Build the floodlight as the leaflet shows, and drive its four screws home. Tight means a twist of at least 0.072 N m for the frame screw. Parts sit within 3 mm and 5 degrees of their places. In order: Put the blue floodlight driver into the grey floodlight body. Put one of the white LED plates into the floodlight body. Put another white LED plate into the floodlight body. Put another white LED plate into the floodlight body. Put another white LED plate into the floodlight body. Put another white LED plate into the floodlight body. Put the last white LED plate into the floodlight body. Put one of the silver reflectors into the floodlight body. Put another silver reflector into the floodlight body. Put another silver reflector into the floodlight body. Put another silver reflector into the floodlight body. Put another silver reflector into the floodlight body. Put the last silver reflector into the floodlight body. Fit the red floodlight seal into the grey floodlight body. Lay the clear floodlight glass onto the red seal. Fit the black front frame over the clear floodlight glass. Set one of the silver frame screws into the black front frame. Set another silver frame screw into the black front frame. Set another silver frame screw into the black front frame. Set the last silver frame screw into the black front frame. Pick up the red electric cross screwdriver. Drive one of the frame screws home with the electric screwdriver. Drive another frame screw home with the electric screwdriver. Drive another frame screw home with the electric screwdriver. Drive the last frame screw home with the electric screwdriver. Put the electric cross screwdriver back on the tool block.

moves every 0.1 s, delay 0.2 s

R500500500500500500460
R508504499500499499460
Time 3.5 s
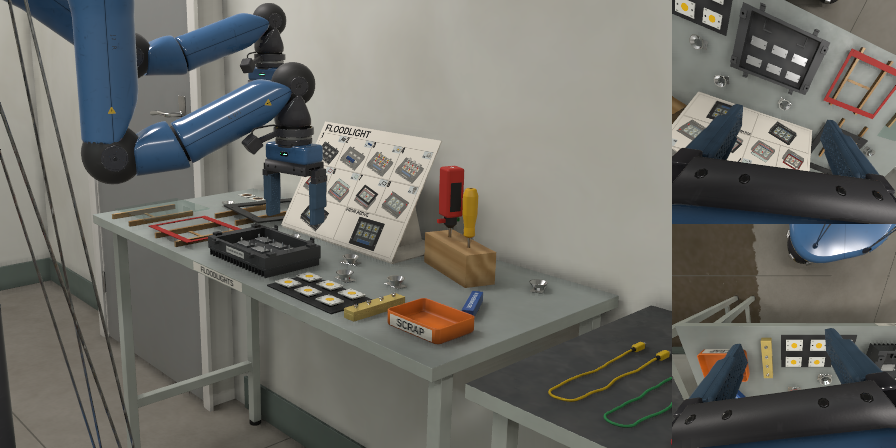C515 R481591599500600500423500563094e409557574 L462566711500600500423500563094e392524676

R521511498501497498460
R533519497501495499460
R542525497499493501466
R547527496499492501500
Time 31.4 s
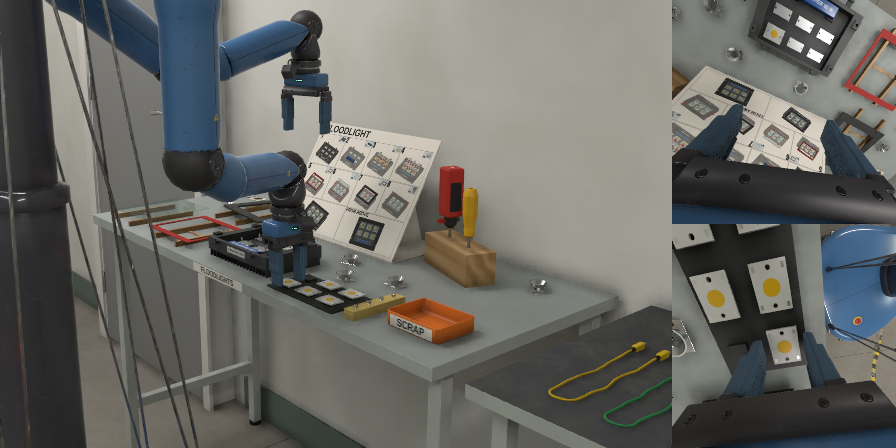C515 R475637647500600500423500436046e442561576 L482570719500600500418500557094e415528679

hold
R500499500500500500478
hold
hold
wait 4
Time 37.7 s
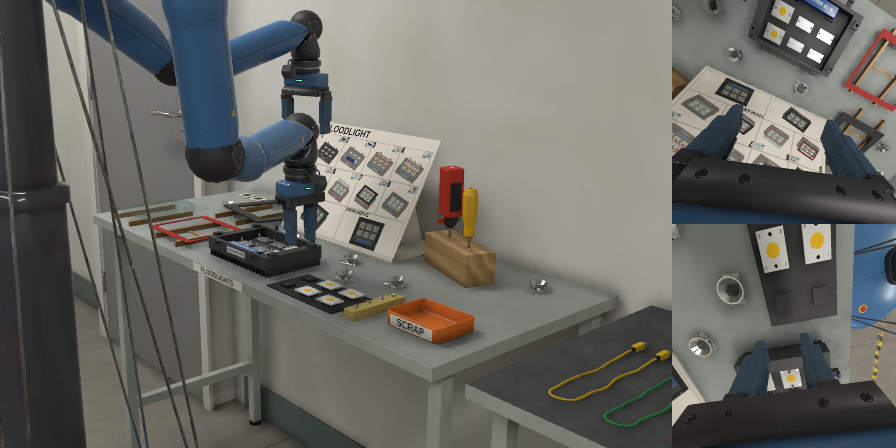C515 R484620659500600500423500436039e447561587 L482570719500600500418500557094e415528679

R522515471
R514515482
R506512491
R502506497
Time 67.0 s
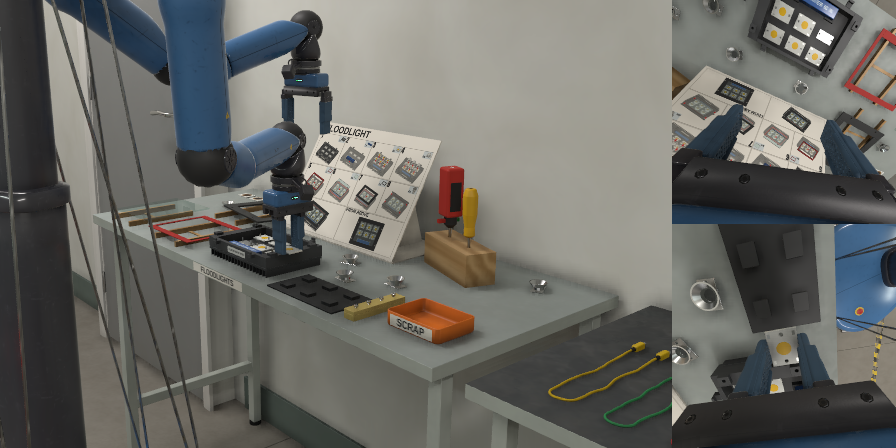C515 R471624665501600500423500436033e447560591 L482570719500600500418500557094e415528679

R469500554
R469499553
R471499550
R474499544
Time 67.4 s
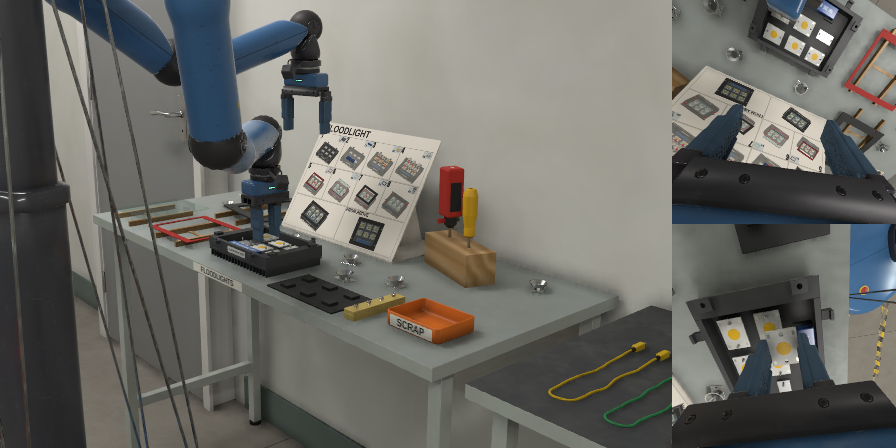C515 R455624692501600499423500436033e447555613 L482570719500600500418500557094e415528679

R481502531
R489505518
R496505508
R499503502
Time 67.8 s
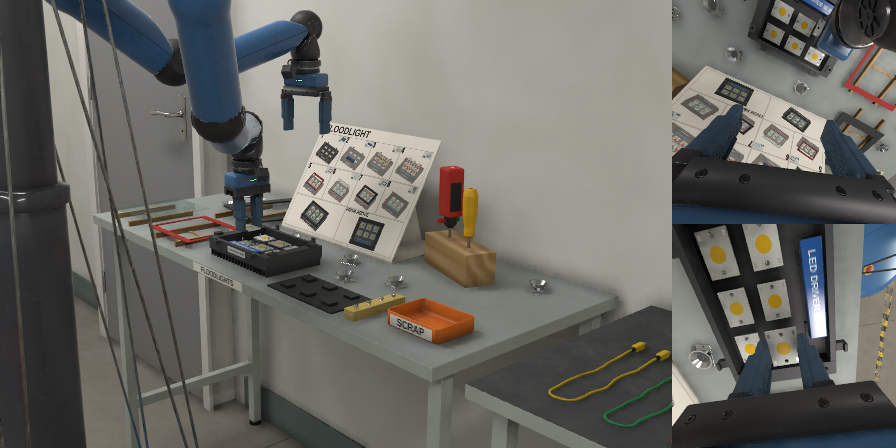C515 R447625705501600500423500436033e445547628 L481570720500600500418500557094e415528679

hold
hold
R500500500
hold
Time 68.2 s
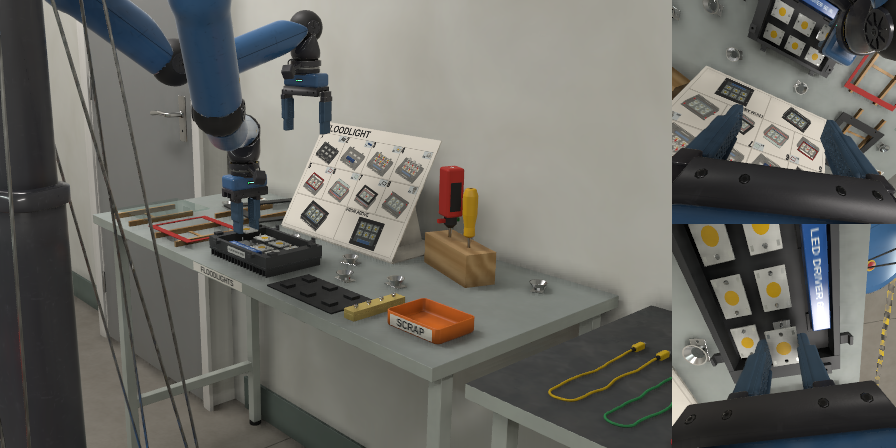C515 R447626707500600500423500436033e445547629 L482570719500600500418500557094e415528679

R500501500
R500507500
R500512500
R500512500
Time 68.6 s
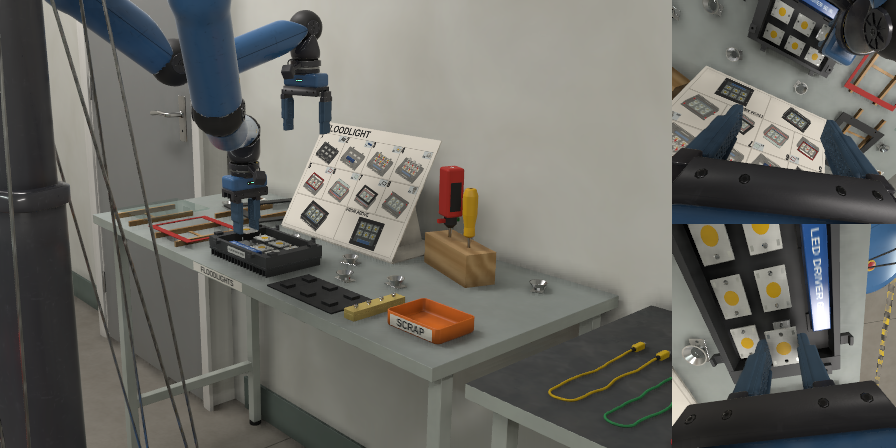C515 R447627707500600500423500436033e445546630 L482570719500600500418500557094e415528679

R500509500
R500507500
R500507499
hold
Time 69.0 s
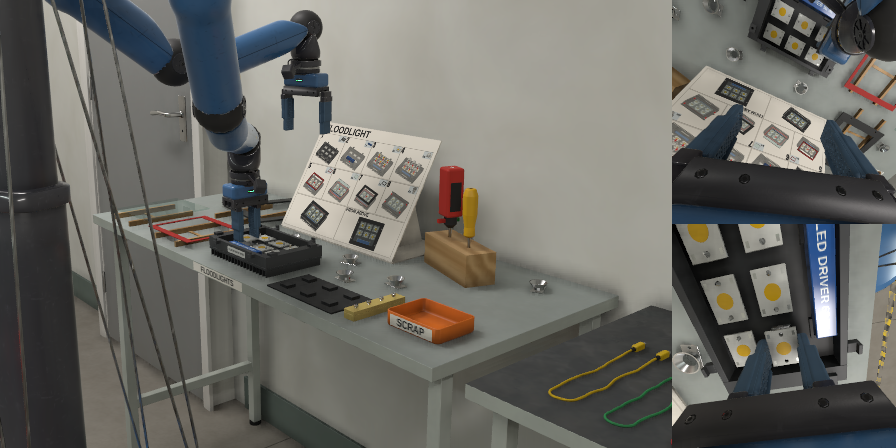C515 R447632707500600500423500436033e445545632 L482570719500600500418500557094e415528679

hold
hold
hold
R500500500499500500510
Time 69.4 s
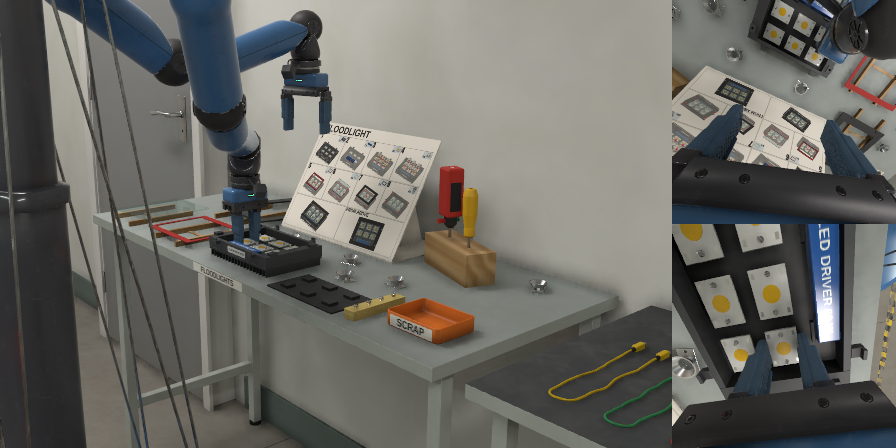C515 R447633707500600500423500436033e445544632 L482570719500600500418500557094e415528679

R500500500499500500506
hold
hold
hold
hold
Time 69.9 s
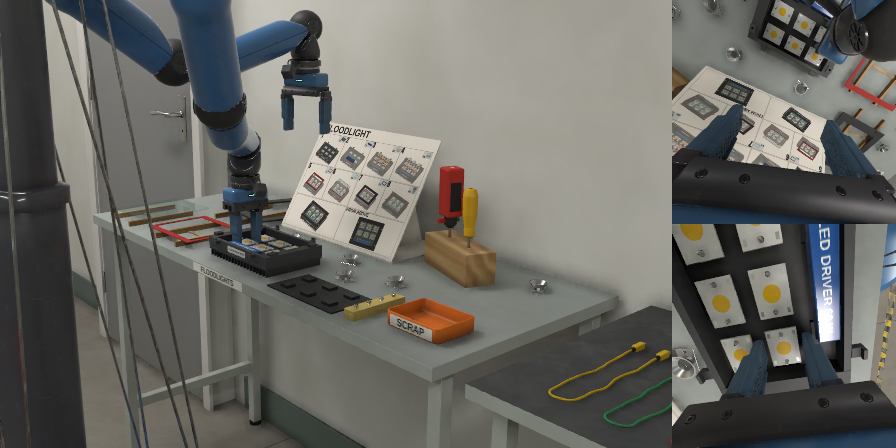C515 R447633707500600499423500436043e445544633 L482570719500600500418500557094e415528679

hold
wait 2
R499490500
R501480499500499500500
R507479494501494500500
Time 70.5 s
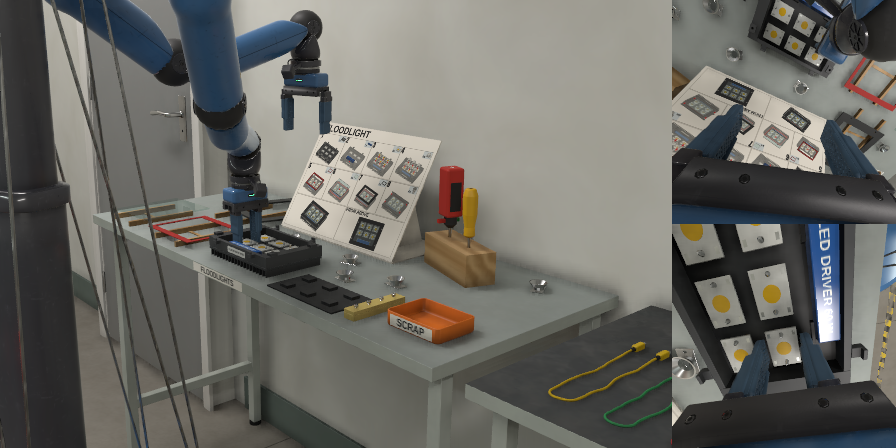C515 R447633707500600499423500436039e445545632 L482570719500600500418500557094e415528679

R515482487500488500500
R527485478500479500500
R537488471500472500513
R541492467499469499500
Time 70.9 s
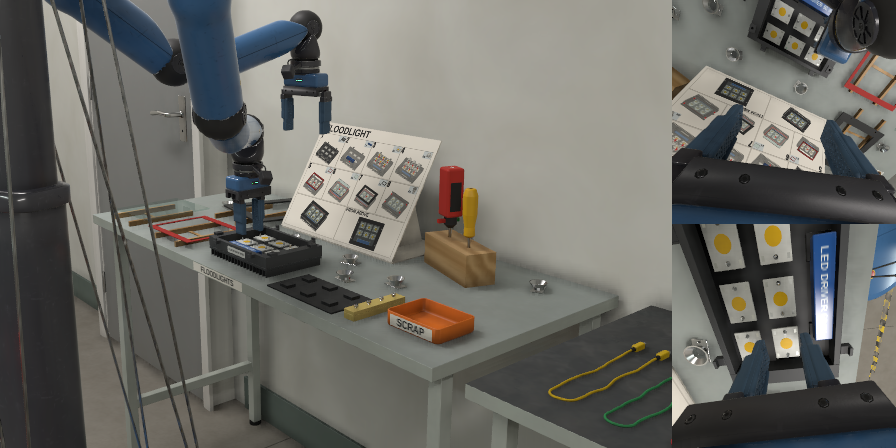C515 R452624703500600500433500426039e447550623 L481570719500600500418500557094e415528679

R542494466499468499500
R542497466500468500500
R541499466500468500500
R541502466499468500500
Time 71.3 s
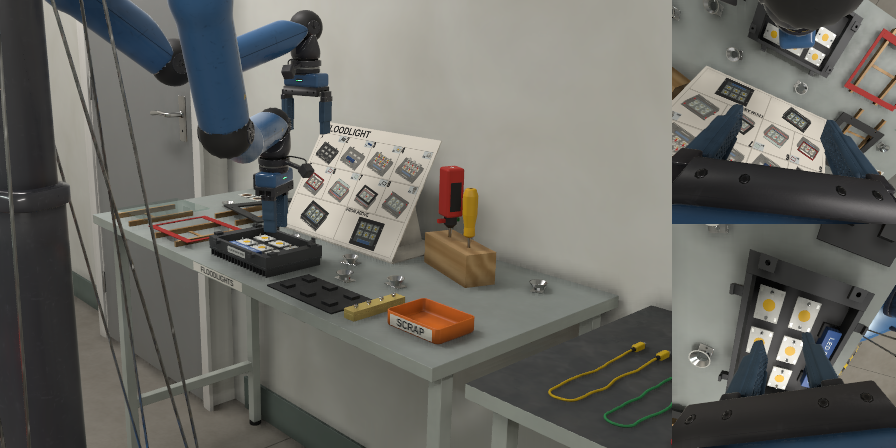C515 R472620687500600500480501402052e451556609 L482570719500600500418500557094e415528679

R541504467499468499500
R541507467500469499500
R540510468500470500500
R535511472499473500500
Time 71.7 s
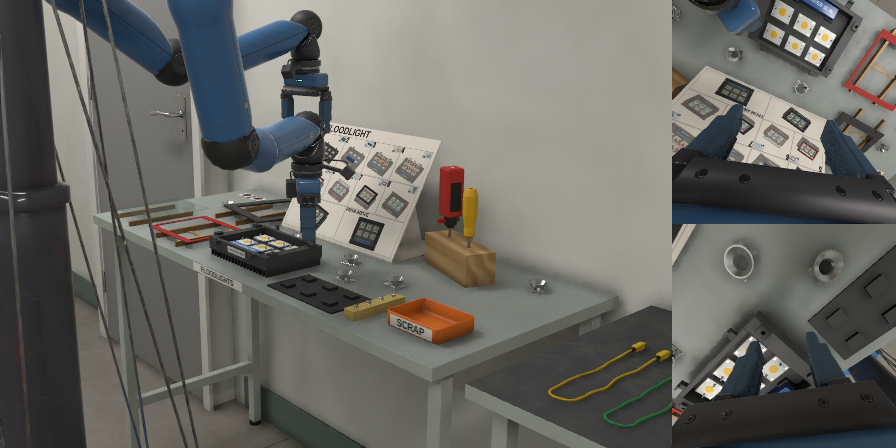C515 R488621674500600500523500403052e454558601 L482570719500600500418500557094e415528679

R529510477499478499500
R518510486500488499500
R508509494
R502505498
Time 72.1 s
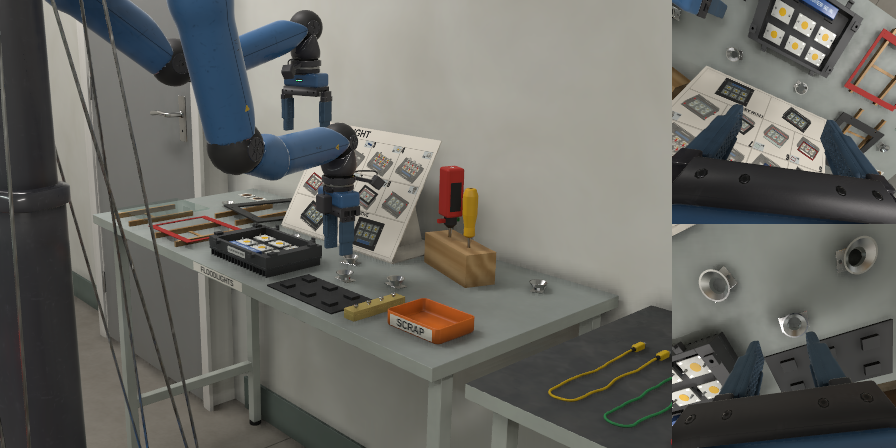C515 R503626662500600500556500417052e456558598 L482570719500600500418500557094e415528679

hold
hold
R500500500
R500502500500499500500
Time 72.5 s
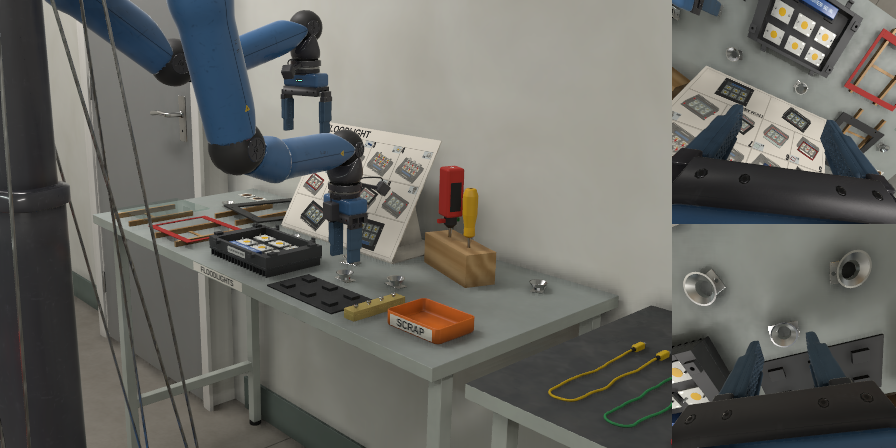C515 R504628662500600500557500418052e456558598 L482570719500600500418500557094e415528679

R500509500
R500516500500498500500
R500515500
R499512500
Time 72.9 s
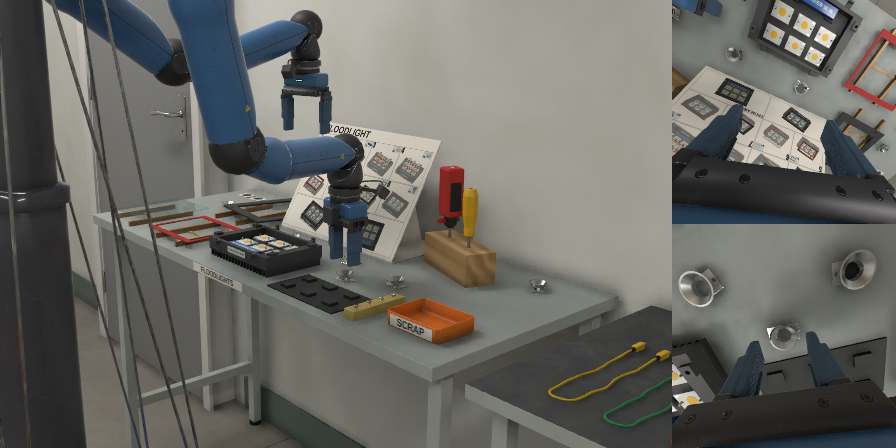C515 R504632662500600500559500419052e457558598 L482570719500600500418500557094e415528679

R499509500
R500506499
R500503500
hold
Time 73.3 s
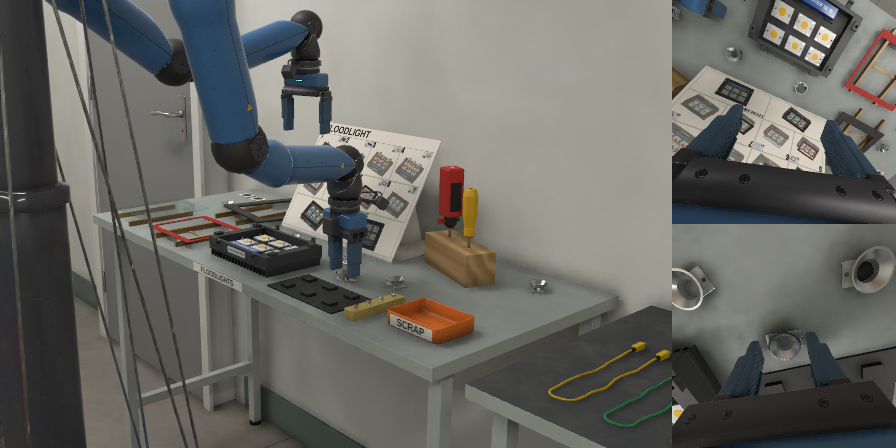C515 R504637662500600500559500419052e457558599 L482570719500600500418500557094e415528679

hold
R500499500500500500476
hold
hold
hold
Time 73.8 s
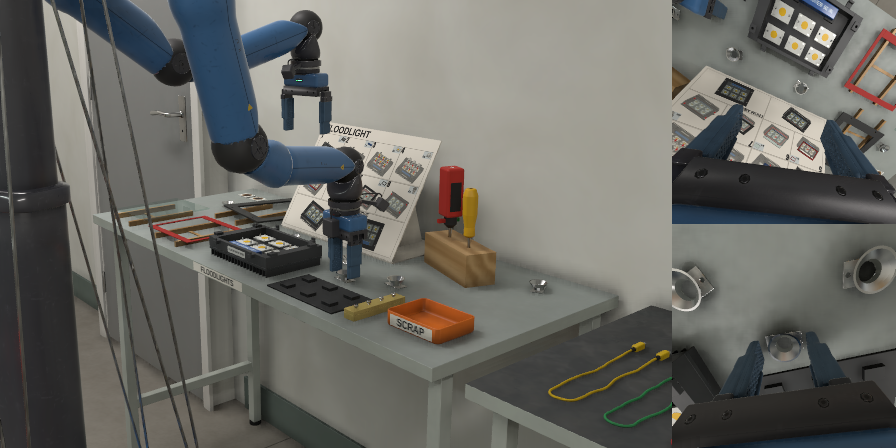C515 R504637662500600500559500419051e458558599 L482570719500600500418500557094e415528679

hold
hold
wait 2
R498484501
R494468506
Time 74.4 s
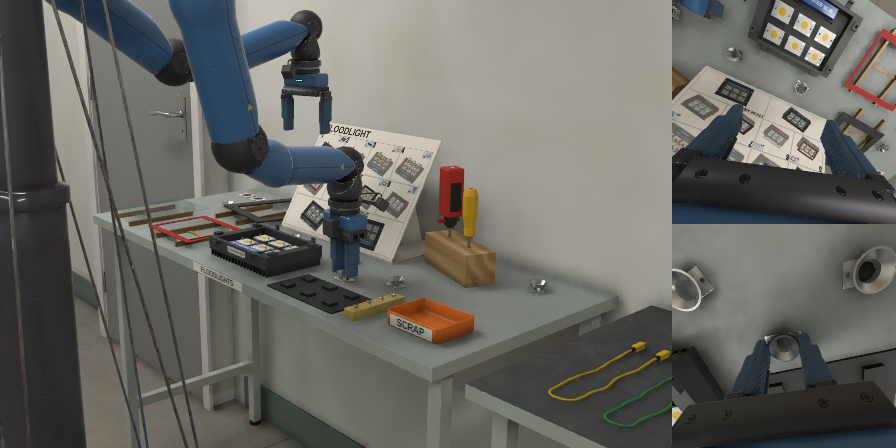C515 R504637662500600500559500419037e458558599 L482570719500600500418500557094e415528679

R482464519500498500500
R470468532500497500500
R463479540499497500500
R460491544499497501500
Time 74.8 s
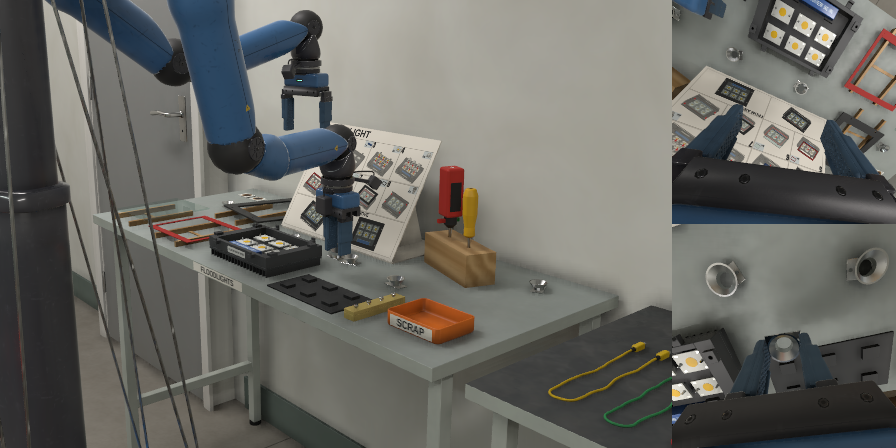C515 R494621672501600500561500421037e455558601 L482570719500600500418500557094e415528679

R462497542500497501500
R466500536
R476503525501499500500
R486505515
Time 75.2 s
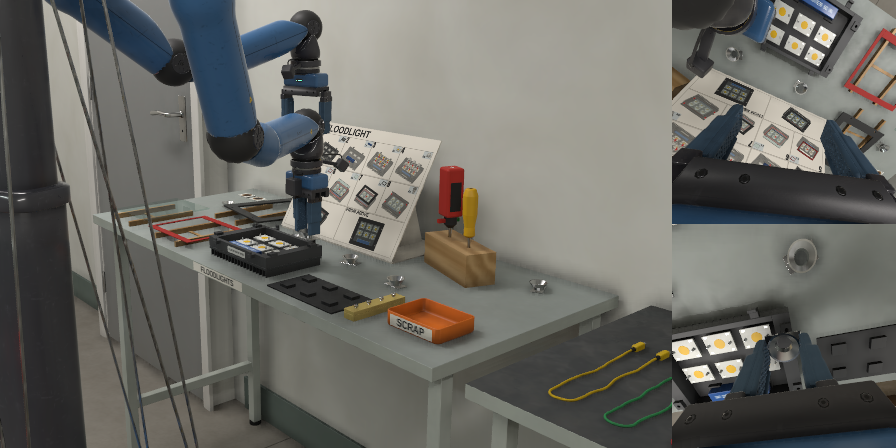C515 R479620688500600499564499423037e454554612 L482570720500600500418500557094e415528679

R494505506
R499503501
R500502499
hold
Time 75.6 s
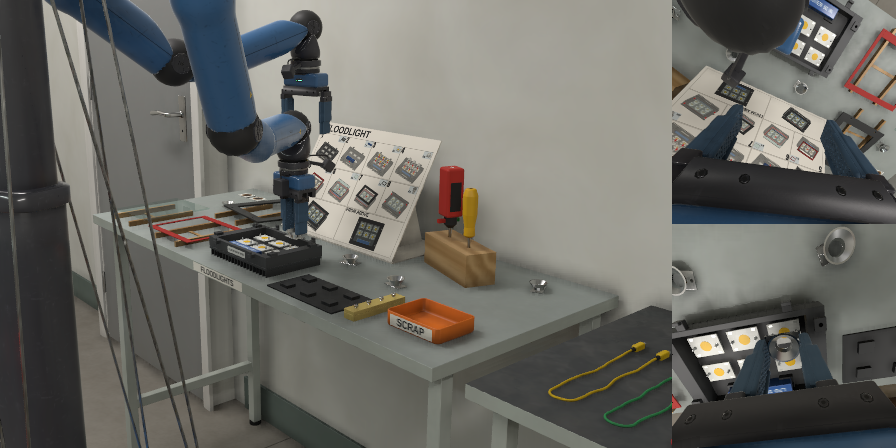C515 R476622692501600500564500423037e454553615 L482570719500600500418500557094e415528679

R500500500
hold
R500500500
R500505500
R500510500501500499500
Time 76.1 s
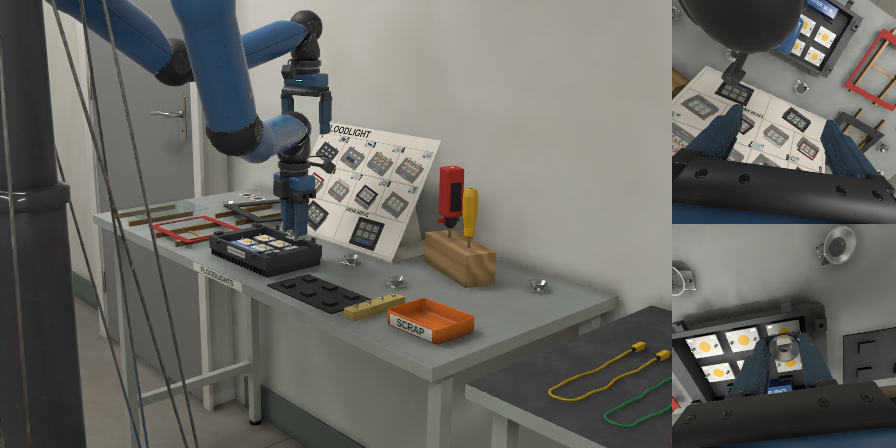C515 R476623692500600500564500423037e454553615 L482570719500600500418500557094e415528679

R500510500
R500508499501500499500
R500507500
R499507499
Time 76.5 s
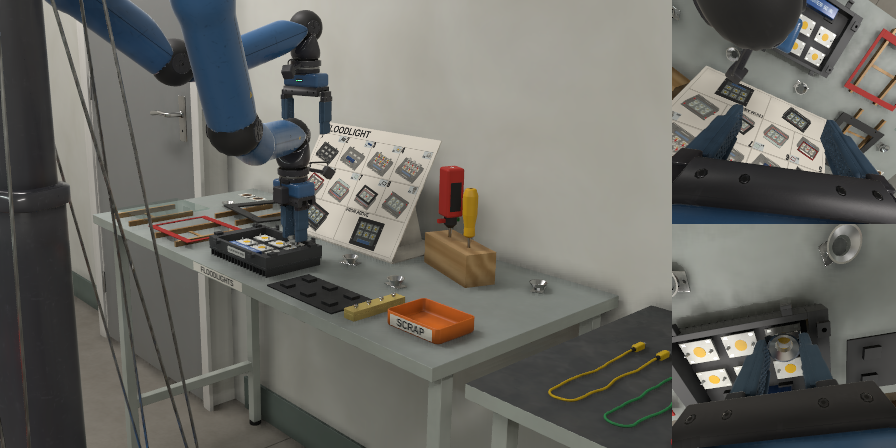C515 R476627692502600501564500423037e453553615 L482570719500600500418500557094e415528679

hold
R500501500
hold
hold
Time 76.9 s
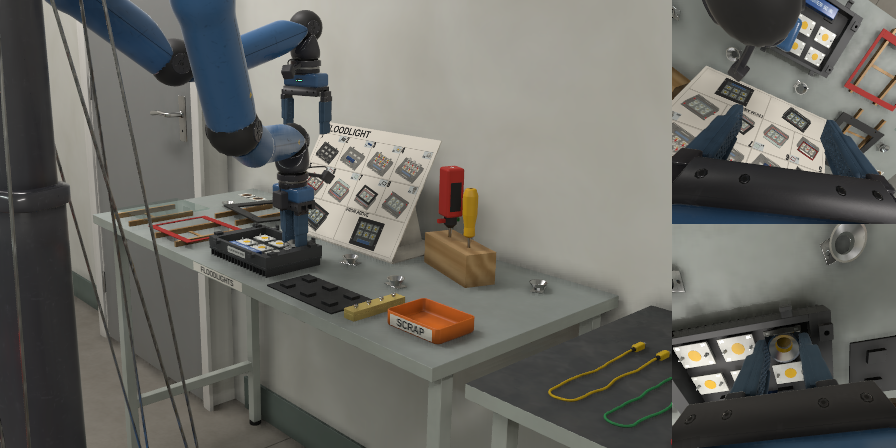C515 R476629691502600501564500423037e453553615 L482570719500600500418500557094e415528679

R500499500500500500510
R500499500500500500506
hold
hold
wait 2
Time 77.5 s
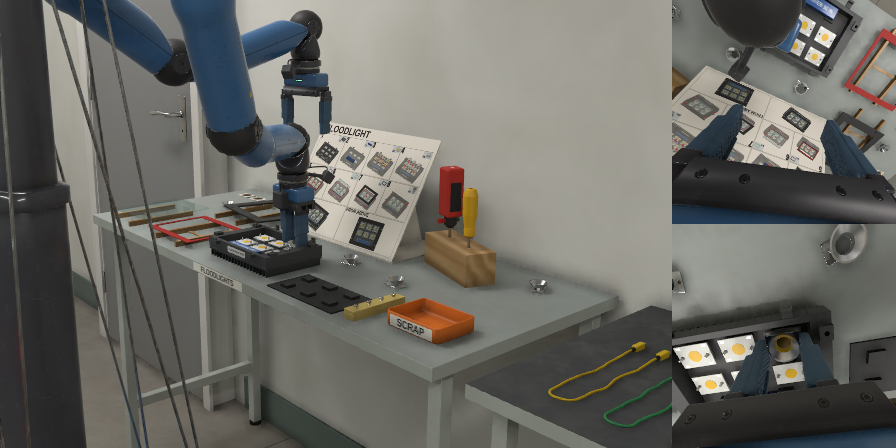C515 R476629692502600502564500423046e453553616 L482570719500600500418500557094e415528679

hold
hold
hold
hold
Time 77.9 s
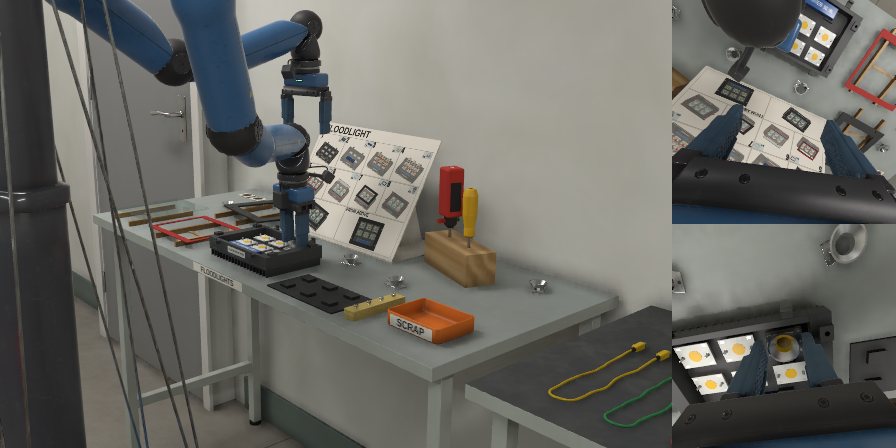C515 R476629692502600501564500423043e453553616 L482570719500600500418500557094e415528679

hold
R500493500 L485503499501500498500
R502487499500501500500 L469507497503500495500
R511485499500503500500 L455511496505500493500
R524486499499506500500 L447513496506500492500
R541492499499509501500 L444514496506500493500
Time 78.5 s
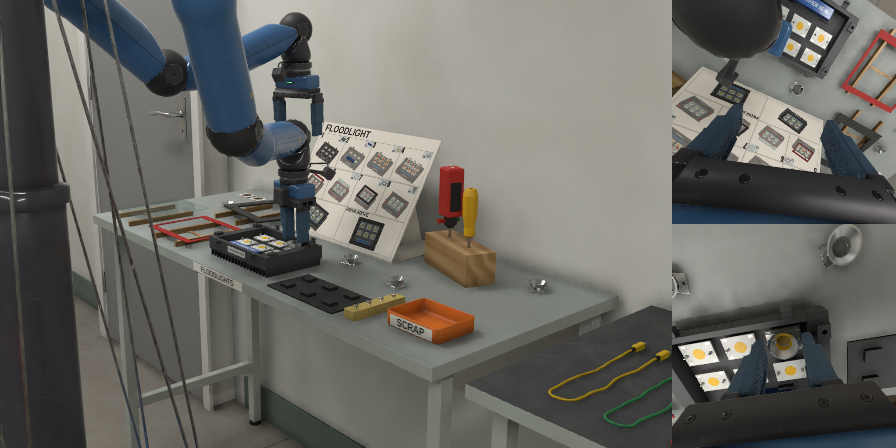C515 R477625691502600501563500423043e454553615 L473572719505600503418502557094e403540674

R553499498500511501510 L444514496505500496500
R553506498500511501500 L444514494503500499500
R546511498499510501500 L444515492502500500500
R529512499500506500500 L444515488501500501500
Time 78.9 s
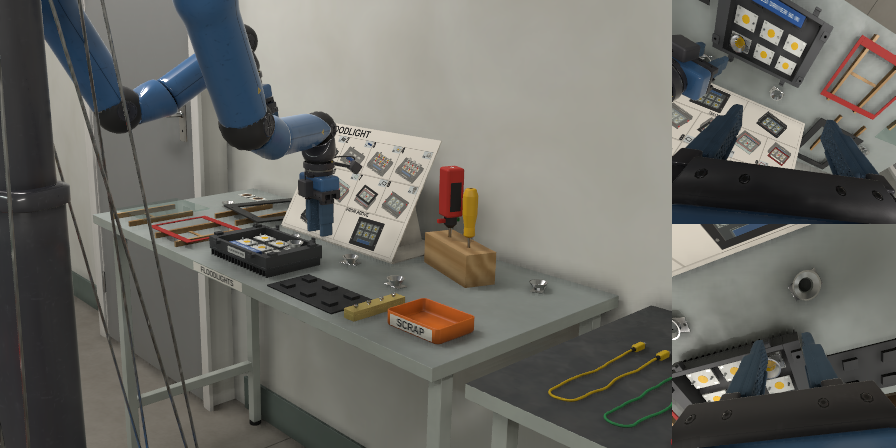C515 R496623691501600501552500414043e464549620 L448578717514598512419505558094e381555663

R512510499 L445515482500500502500
R503505499 L446514476500499502500
R500500500500500499500 L448514471499499503500
L452514466498500504500
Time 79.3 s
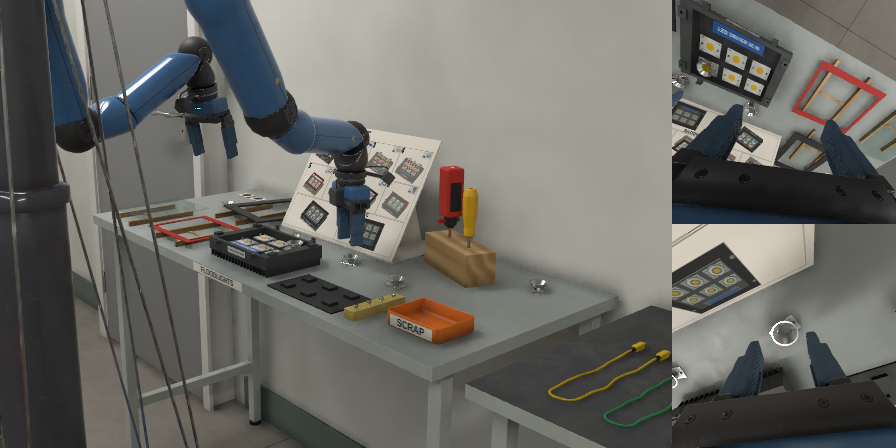C515 R507628690500600500545500411053e469545624 L421585709513598513418503557094e362560649

L455514463497500504500
L456515462495500505500
L457514461494500506500
R500500500 L458513463494500506500
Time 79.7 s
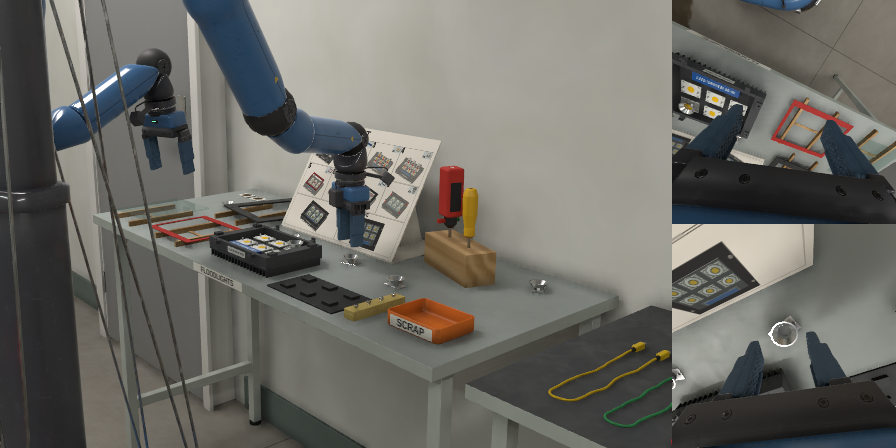C515 R507628690500600500545500411053e469545624 L400591693507599508418501557094e346560632

L461512466494500505500
L470509473496500503500
L480506482
L490503491
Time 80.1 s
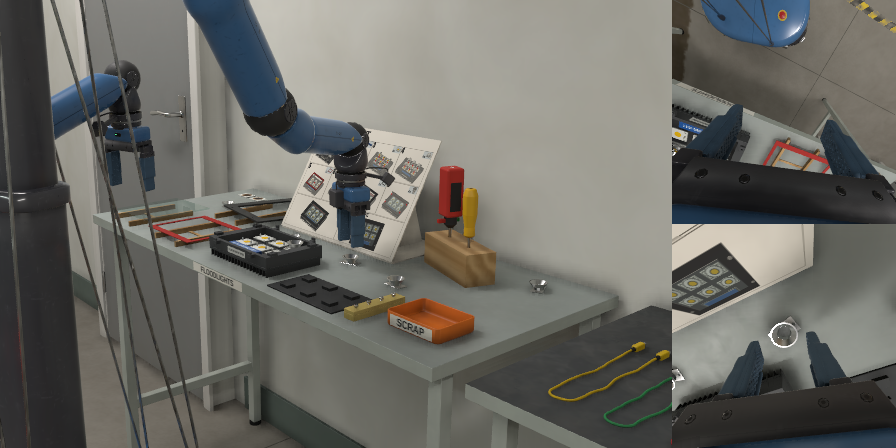C515 R507628690500600500545500411053e469545624 L385596679501600501418501557094e335555616

L497501498500500501500
hold
hold
R500509500500498500500
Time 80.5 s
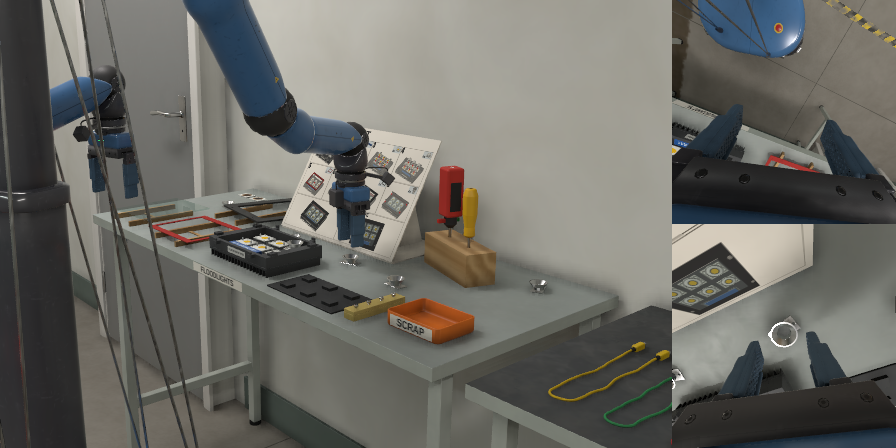C515 R507628690500600500545500411053e469545624 L381597676500600500418500557094e333554613

R500517500500497500500
R500516500
R500511500
R500508500
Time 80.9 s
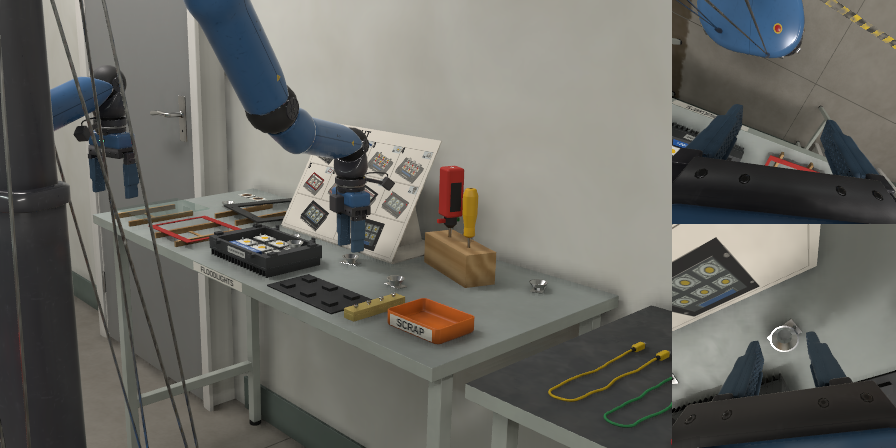C515 R507634690500600500547500412053e470543627 L381597676500600500418500557094e333554613

R500506500
R500503500
hold
hold
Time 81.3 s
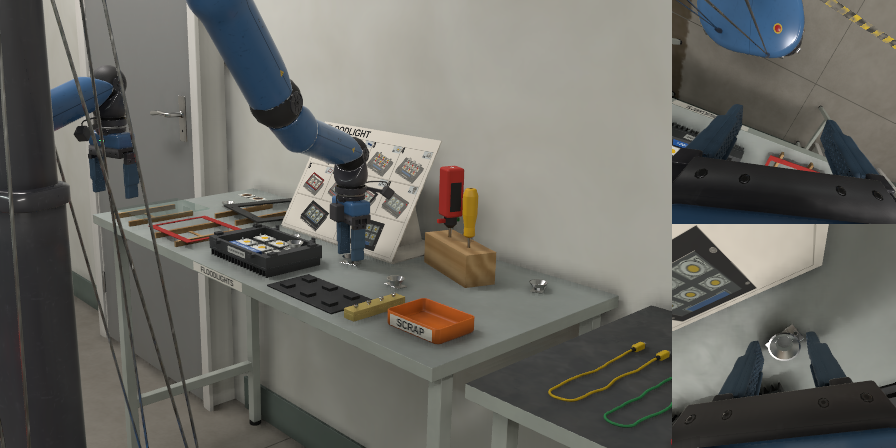C515 R507637690500600500547500412053e471542629 L381597676500600500418500557094e333554613

R500500500500500500475
hold
hold
hold
hold
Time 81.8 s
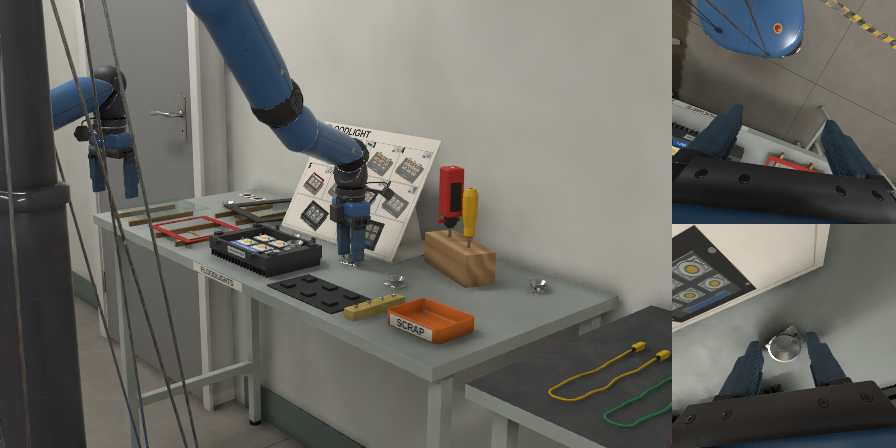C515 R507637691500600500547500412039e471542629 L381597676500600500418500557094e333554613

hold
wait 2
R499486500
R496471501500502500500
R484465504500506500500
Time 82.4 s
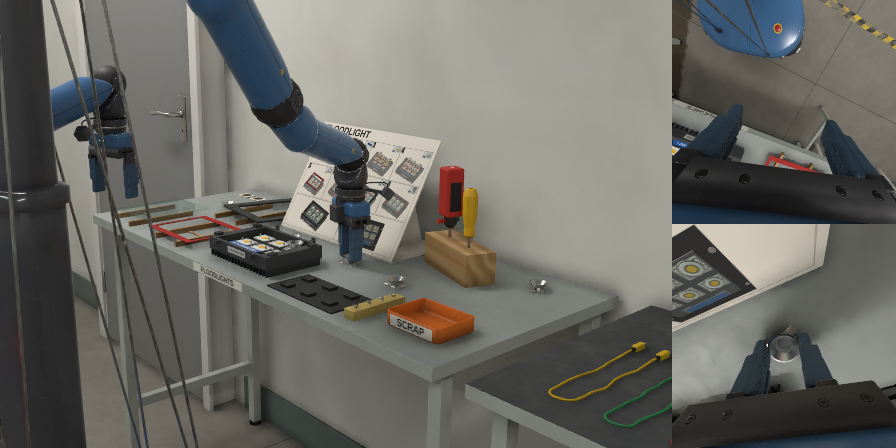C515 R507634691500600500547500412037e470543627 L381597676500600500418500557094e333554613

R470466508500509500500
R459476513500510500500
R451489516499511501500
R448497517499511501500
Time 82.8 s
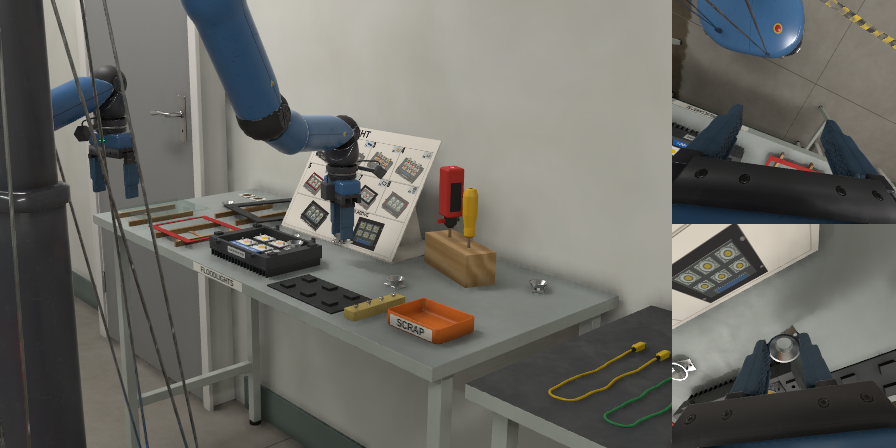C515 R495621694501600501537500407037e462549622 L381597676500600500418500557094e333554613

R449499516500510500500
R455500514500509500500
R463500511500508501500
R476502507501505501500
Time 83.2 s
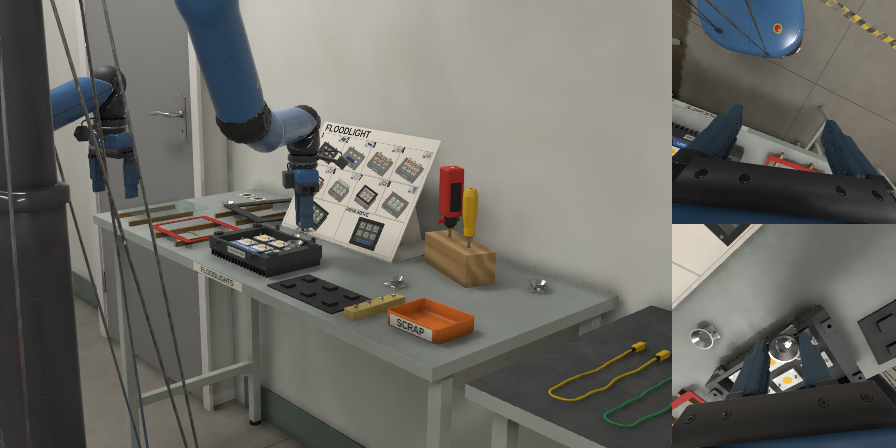C515 R473620701501600499521499402037e454549624 L381597676500600500418500557094e333554613

R488506504
R495506501
R499503501
R500502500
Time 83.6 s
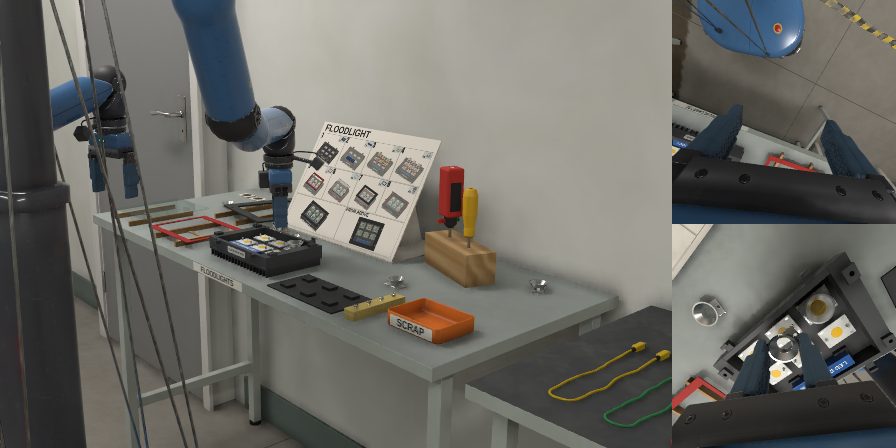C515 R466622703500600500517500401037e452548626 L381597676500600500418500557094e333554613

hold
hold
R500504499500500499500
R501508499
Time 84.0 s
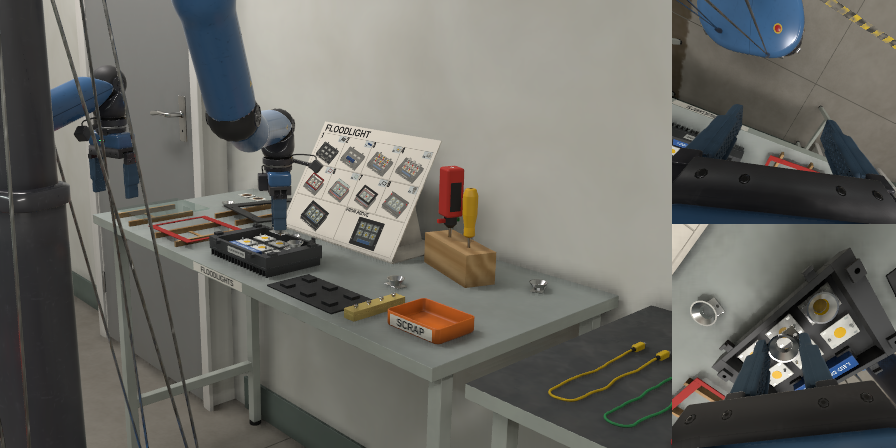C515 R466622703500600500517500401037e452548626 L381597676500600500418500557094e333554613

R501509500500500499500
R500507500
R500506500
R500506500
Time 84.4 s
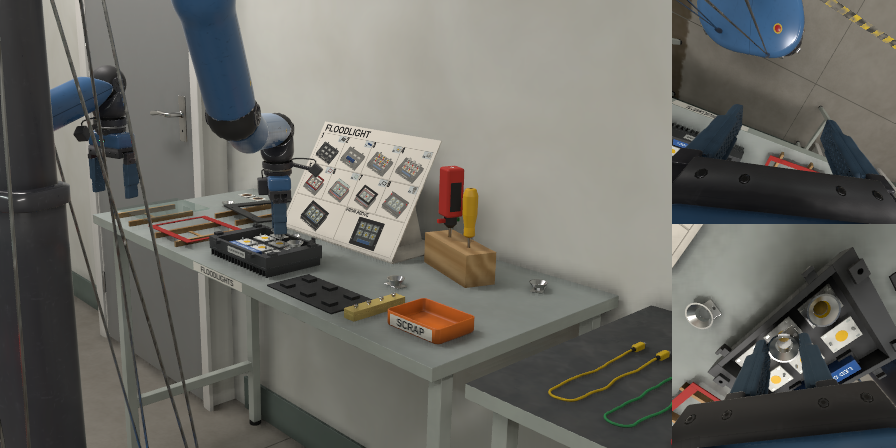C515 R466626703501600500517500401037e452548626 L381597676500600500418500557094e333554613

hold
hold
hold
R500500499500500500510
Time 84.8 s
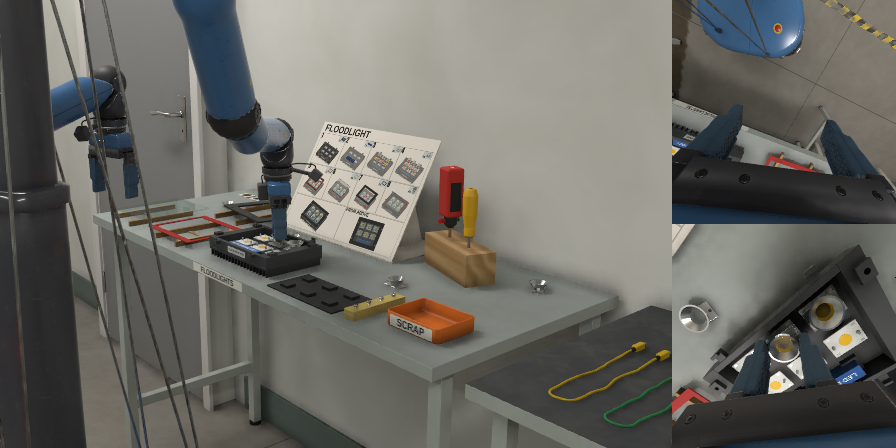C515 R466628703502600500517500401037e452547627 L381597676500600500418500557094e333554613

R500500500500500500506
hold
hold
hold
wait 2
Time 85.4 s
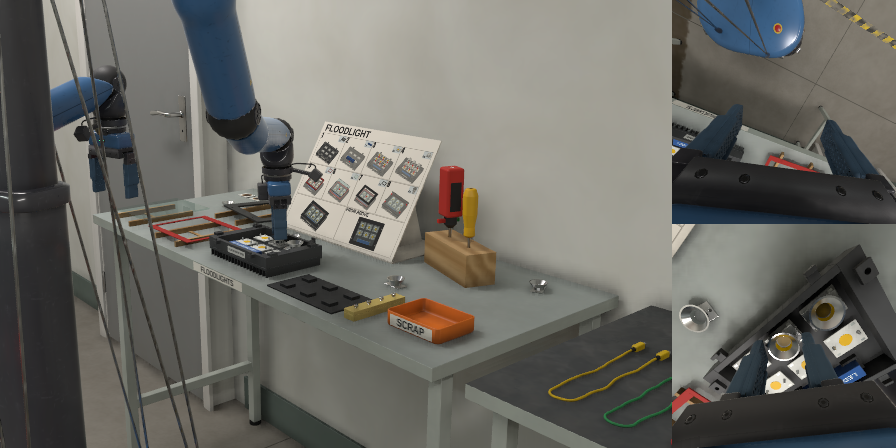C515 R466628703502600500517500401043e452547627 L381597676500600500418500557094e333554613

hold
R500495499
R501490498
R508488493500501500500
R518489485500503500500
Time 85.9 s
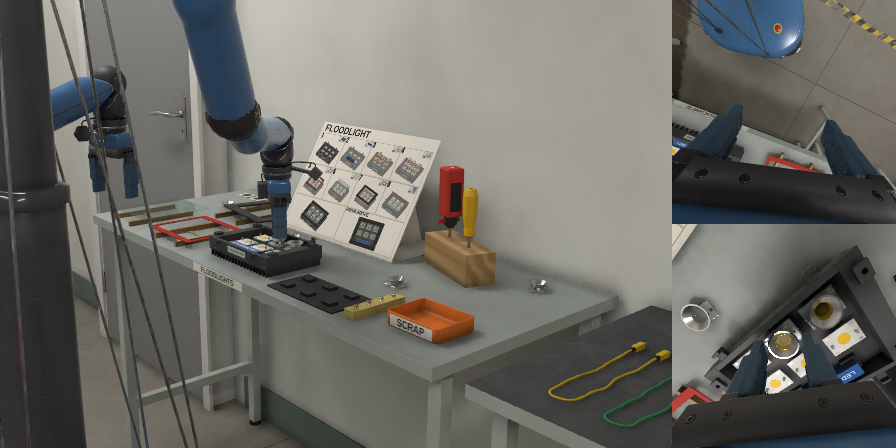C515 R466626703502600500517500401043e452548626 L381597676500600500418500557094e333554613

R532495475500505500500
R541501467500507500510
R545503464500507500500
R546502464500507500500
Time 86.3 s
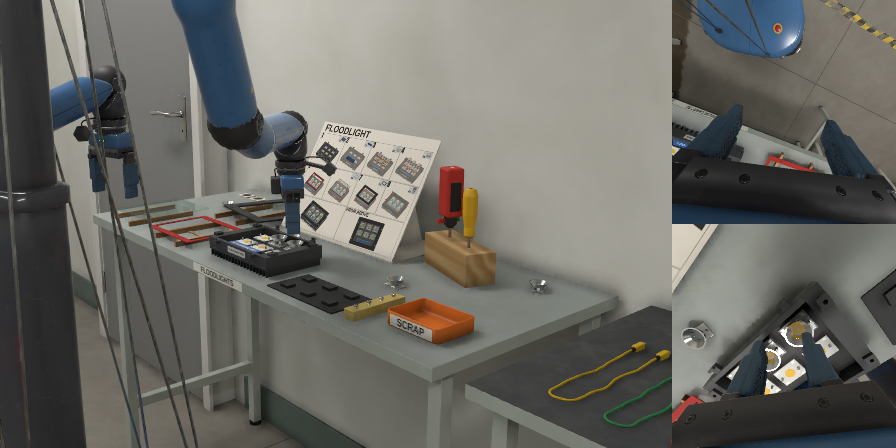C515 R479623693501600500510500400043e455552617 L381597676500600500418500557094e333554613

R545502464499507500500
R545503464499507500500
R545503464500507500500
R545502464500507500500
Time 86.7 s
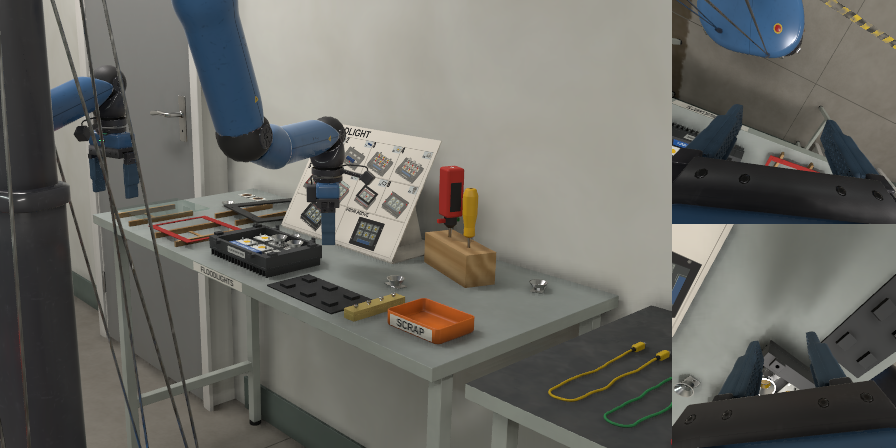C515 R502624674501600500498500400053e459555608 L381597676500600500418500557094e333554613

R545503464500507500500
R544503465500507500500
R540502468499506500500
R533502474499505500500
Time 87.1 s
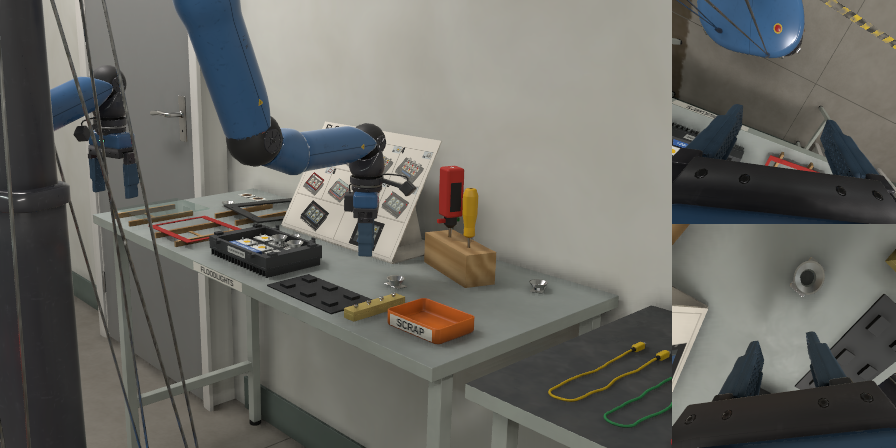C515 R522626659500600501487500401053e465555603 L381597676500600500418500557094e333554613

R521505484
R510507493500501499500
hold
R500501499
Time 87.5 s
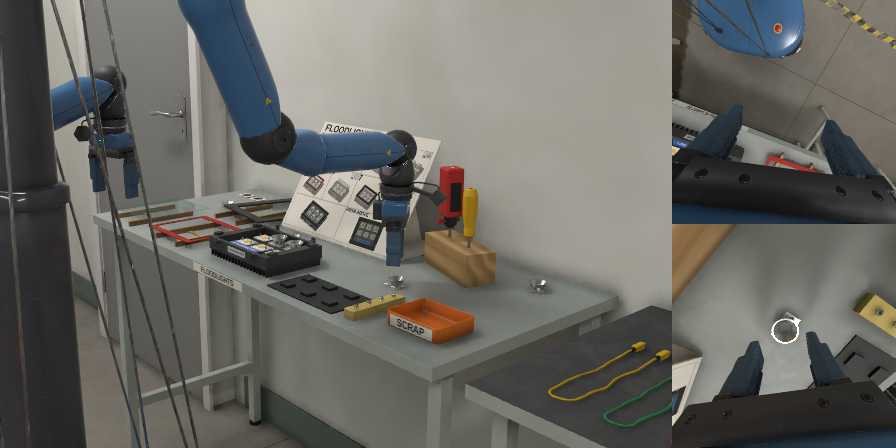C515 R530628652500600500483500401053e470554602 L381597676500600500418500557094e333554613

hold
hold
R500508500500498500500
R500517500500497500500
